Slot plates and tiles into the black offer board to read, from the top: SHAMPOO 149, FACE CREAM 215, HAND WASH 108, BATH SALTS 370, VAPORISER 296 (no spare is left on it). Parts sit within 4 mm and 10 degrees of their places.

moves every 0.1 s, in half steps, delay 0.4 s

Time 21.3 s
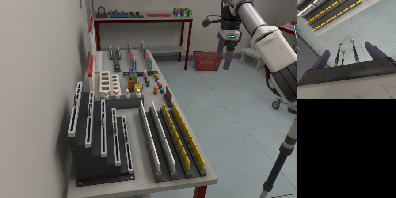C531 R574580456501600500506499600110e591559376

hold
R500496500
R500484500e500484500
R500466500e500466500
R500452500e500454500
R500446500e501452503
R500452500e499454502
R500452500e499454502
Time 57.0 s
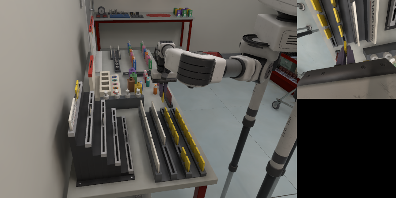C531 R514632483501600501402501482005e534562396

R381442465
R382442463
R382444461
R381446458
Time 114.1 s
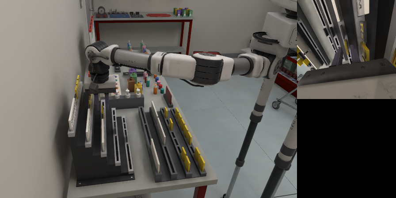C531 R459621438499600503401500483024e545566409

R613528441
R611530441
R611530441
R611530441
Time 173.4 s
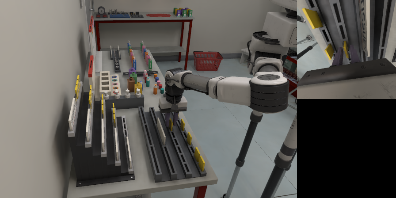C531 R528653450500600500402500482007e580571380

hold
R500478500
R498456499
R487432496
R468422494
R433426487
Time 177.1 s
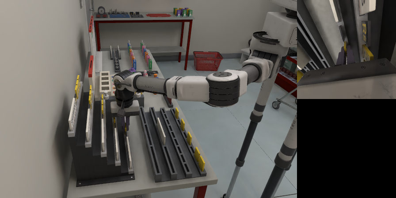C531 R479653442500600501402500482005e555577396

R500488500
R500464500
R507444504
R522438511
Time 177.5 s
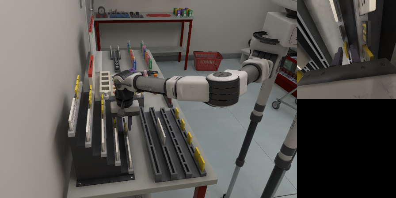C531 R479653442500600501402500482024e555577396

R548450528e521472486
R580470546e530482478
R601488559e533486477
R608496563e529482482
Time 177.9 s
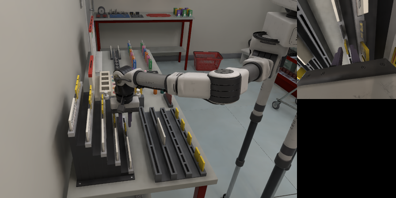C531 R480645442500600501402500482024e557572395

R609500566
R609502566
R609504566
R610506564
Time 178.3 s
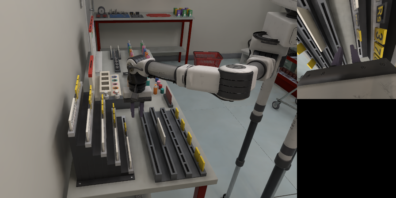C531 R497639452500600501402500482024e563568390

R603510560
R588516553
R566522542
R546528527
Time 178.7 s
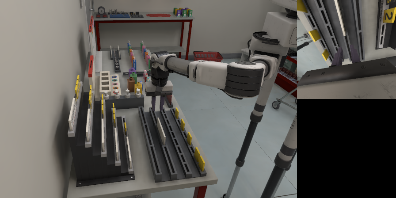C531 R519640465500600500402500482024e566565389

R527526515
R512522508
R503514503
hold
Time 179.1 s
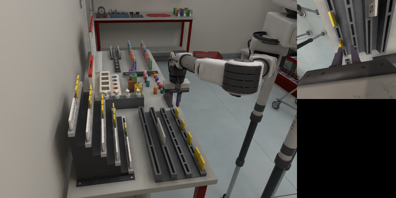C531 R535644474500600500402500482024e563566391

hold
hold
R500520500
R500538500
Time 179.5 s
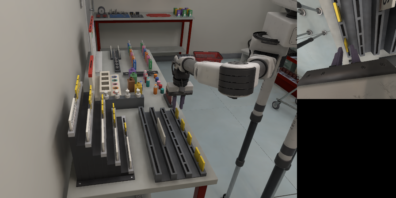C531 R538648476500600500402500482024e562567392

R500538500
R500524500
R502512501
hold
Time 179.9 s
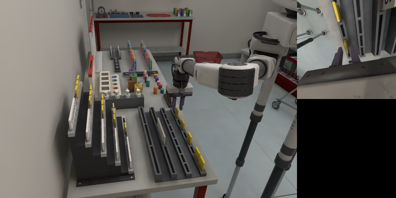C531 R538651475500600500402500482024e561569392

hold
R498500499500500500476
hold
hold
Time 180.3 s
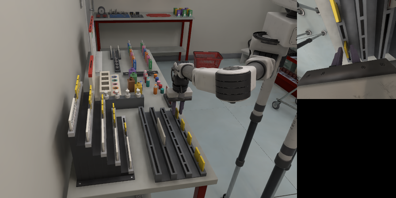C531 R538655476500600500402500482024e560571392

hold
hold
hold
hold
hold
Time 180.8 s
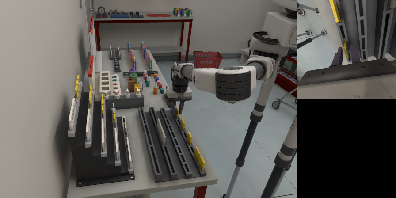C531 R538655475500600500402500482017e560571392

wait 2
R500476500
R494456498
R468452488
R437464474
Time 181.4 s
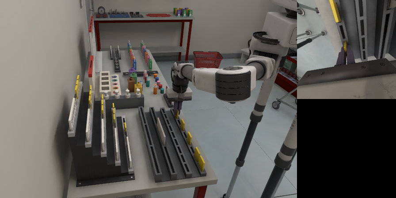C531 R538655475500600500402500482005e560571392

R403474461
R383480453500498500500e498506499
R373484451
R371488449
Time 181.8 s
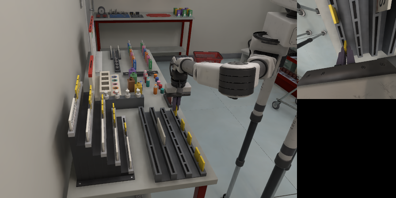C531 R531646473500600500402500482005e562566391

R370492448
R373496450
R386502456
R405510462
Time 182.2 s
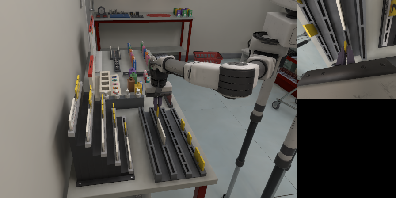C531 R507642464501600501402501481005e560568393

R431520472
R455528482
R477528493
R492522498
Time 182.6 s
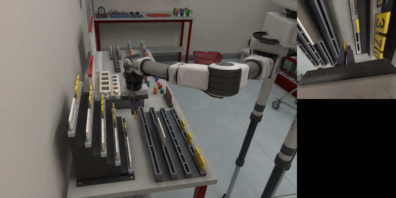C531 R484642455501600502402501481005e553571399

R499514502
R501508503
R500504500
R500502500
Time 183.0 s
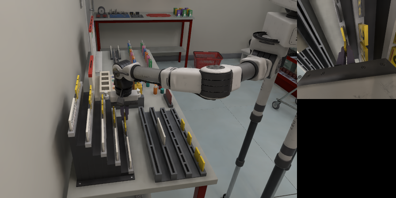C531 R477647452500600501402501481005e550574401

hold
hold
R500502500
R500506500500502500500
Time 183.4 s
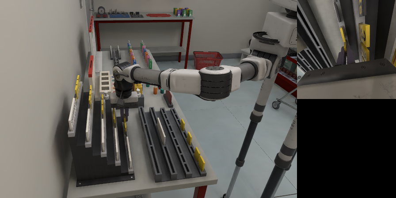C531 R477649452500600501402500481005e550575401

R500510500
R500514500
R500516500
R500520500
hold
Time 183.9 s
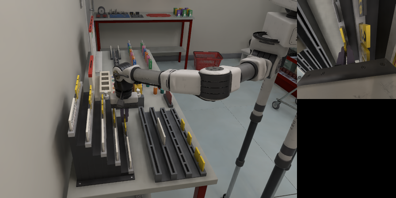C531 R477650452500600501402500482005e550576401

R500504500
hold
hold
R500500500500500500519
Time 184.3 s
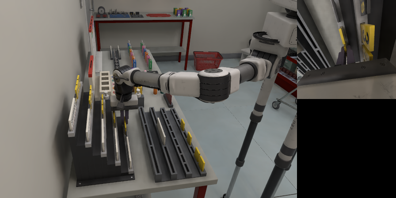C531 R477653452500600501402500482005e550577401

hold
hold
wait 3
R500486500
R500462500
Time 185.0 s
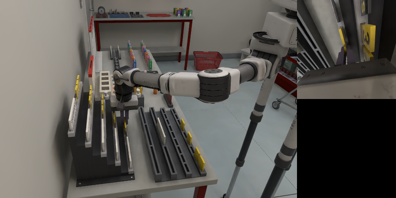C531 R477653452500600501402500482020e550577401

R509444497
R528438490
R561450479
R596472469
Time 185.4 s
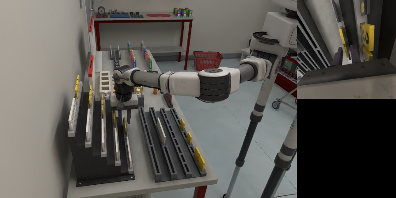C531 R477650453500600501402500482024e550575401

R619490462
R626498458e601488433
R628500459e605492441
R628502461
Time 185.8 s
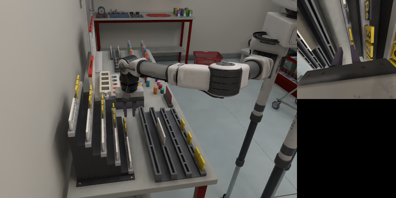C531 R489640449500600501402500482024e559568393

R628504461
R628508459
R619512462
R603516467
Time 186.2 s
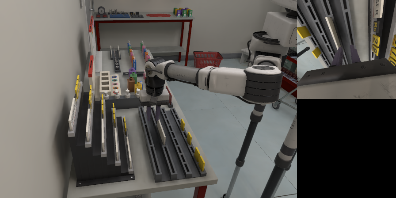C531 R514640440499600501402499482024e581566381

R579522477
R555528484
R532528491501500498500
R514522494
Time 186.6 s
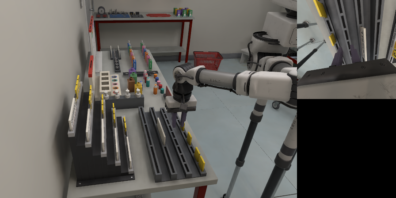C531 R538642432499600501402500482024e605564374

R503514499
hold
hold
hold
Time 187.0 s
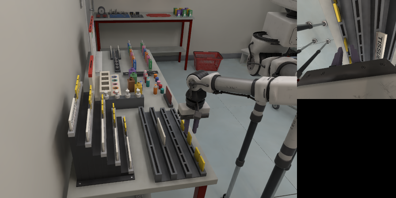C531 R546647430500600501402500482024e612566373

R500518500
R499536502
R499538502
R500524500
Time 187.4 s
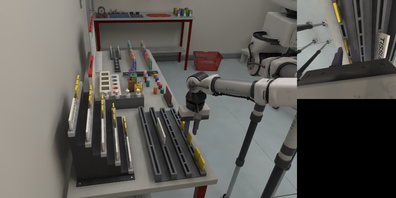C531 R546648430500600501402501482024e612566373

R501512498
hold
hold
R500500500500500500476
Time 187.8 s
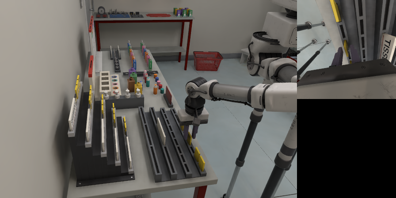C531 R546654430501600501402501482024e610570373

hold
hold
hold
hold
hold
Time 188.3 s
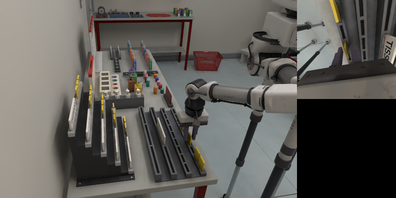C531 R546655430500600501402501482019e610570373

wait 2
R500478500
R497456503
R484436512e492474504
R466430527
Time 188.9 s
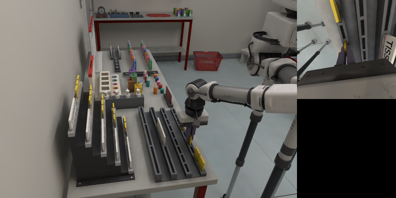C531 R546655430500600501402501482005e610570373

R439436548
R416450566
R403466574
R397480574
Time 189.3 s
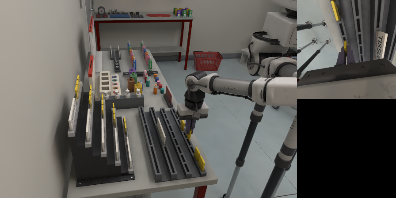C531 R543643432500600501402500482005e608565374

R396490572
R392496571
R389502566
R385510558
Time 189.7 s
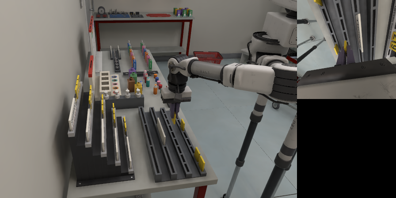C531 R524635447501600501402501482005e583562380

R381520544
R382526530
R394532511
R414536494
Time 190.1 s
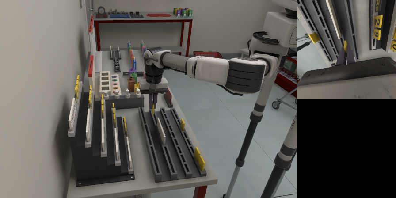C531 R502635461501600501402501482005e560564393

R439538487
R462538488
R481532494
R493526496
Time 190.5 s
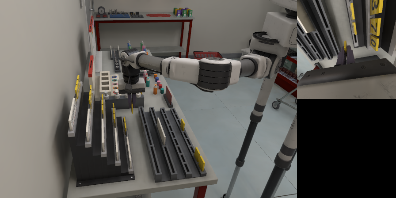C531 R481641465501600502402502482005e547570405

R499516497
R501508498
hold
hold
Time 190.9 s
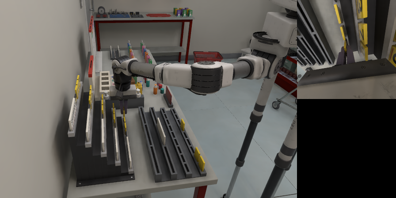C531 R475647464501600501402501482005e545574408

R500504500
R502508501
R502512501
R500514500
R500518500
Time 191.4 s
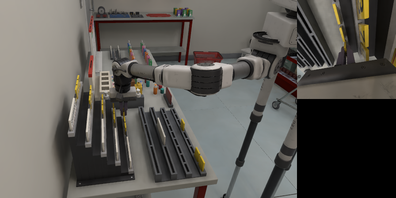C531 R475649463500600501402501482005e545575407

R500520500
hold
hold
R500502500
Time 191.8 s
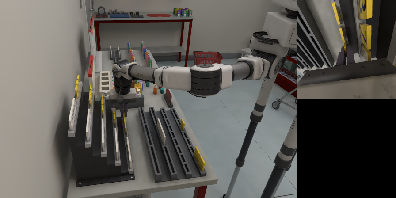C531 R476652463500600501402501482005e545576408

hold
R500502500499498502519
hold
R500502500500500500500
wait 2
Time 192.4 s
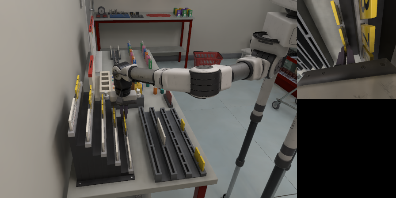C531 R476653463500600501402501482005e545577407

hold
R500494500
R500472500
R500446500
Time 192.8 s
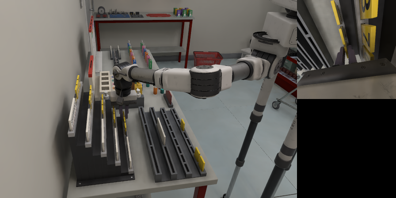C531 R476653463500600501402500482024e545577407

R506422500
R518412502
R542408507
R569410513500500500540
